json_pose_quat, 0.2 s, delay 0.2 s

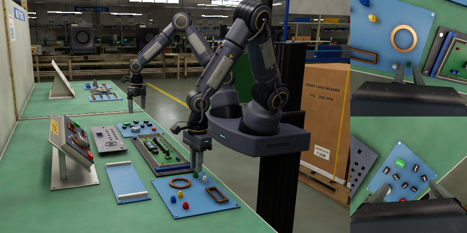R 446 -404 919, 0 0 -100, -70 -71 0, 110. L 395 293 867, 0 0 -100, 17 -99 0, 23. Base. Camera 795 1245 1302, -31 -92 -24, -95 32 1
{"right": {"position": [0.446, -0.404, 0.919], "rotation": [0.002, -0.925, 0.380, -0.002], "gripper": 0.110}, "left": {"position": [0.395, 0.293, 0.867], "rotation": [0.001, -0.996, -0.084, -0.002], "gripper": 0.023}, "base": [0.000, 0.000, 0.000]}

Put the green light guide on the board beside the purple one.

{"left": {"position": [0.395, 0.292, 0.865], "rotation": [0.000, -0.996, -0.086, -0.001]}}
